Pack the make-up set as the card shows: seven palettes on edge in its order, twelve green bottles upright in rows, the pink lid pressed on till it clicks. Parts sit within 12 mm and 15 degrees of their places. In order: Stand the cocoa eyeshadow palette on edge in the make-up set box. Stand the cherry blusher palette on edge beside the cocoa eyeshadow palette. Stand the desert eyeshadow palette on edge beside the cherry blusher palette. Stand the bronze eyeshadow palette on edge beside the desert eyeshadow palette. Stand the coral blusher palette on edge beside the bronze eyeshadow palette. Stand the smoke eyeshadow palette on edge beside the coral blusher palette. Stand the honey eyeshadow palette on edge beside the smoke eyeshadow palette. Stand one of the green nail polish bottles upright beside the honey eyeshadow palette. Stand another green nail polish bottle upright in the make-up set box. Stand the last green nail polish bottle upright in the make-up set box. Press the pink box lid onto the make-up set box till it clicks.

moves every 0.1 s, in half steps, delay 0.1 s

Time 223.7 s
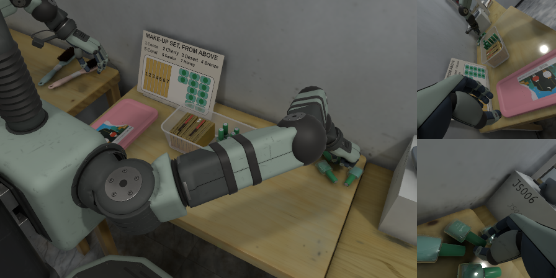C545 R589693417505598521597500476005t513527604i513552605m506536561r492534554e538614360 L414657475500600500401500512023t512478604i518443605m504443606r489443602e331612451

R506464527514500496500
R508470530513500498500
R504482520509500498500
R500492506
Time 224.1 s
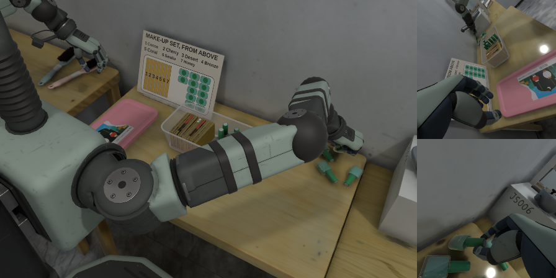C545 R591686424507595530597500476005t513527604i513552605m506536561r492534554e538611360 L414657475500600500401500512023t512478604i518443605m504443606r489443602e331612451

hold
hold
R499498498t500503499i500497499
R499490498t501506499i501495499m500500498r500500498
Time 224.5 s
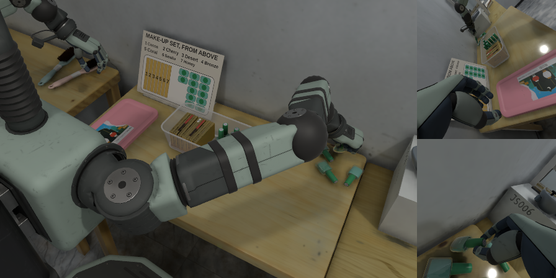C545 R591685424507595530597500476005t513527604i513552605m506536561r492534554e538611360 L414657475500600500401500512023t512478604i518443605m504443606r489443602e331612451

R499464498i501494499m500500497e499492496
R499440498500496500500t501506499r500500498
R499436496494474500500m500500497r500500498
R501442498489450501500t501507498i501494498r500500498
